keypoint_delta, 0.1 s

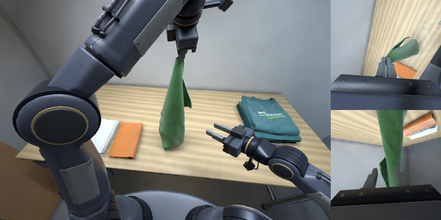R 192 416 295, -60 34 72, -77 -1 -64, 42. L 53 168 418, 5 86 50, 12 49 -86, 3. Base. Head 6 46. Camera 1514, 0 72 70, 100 0 0

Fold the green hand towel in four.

R490495523490499491511500509 L500500500499498504500502496 B500500500 E500500
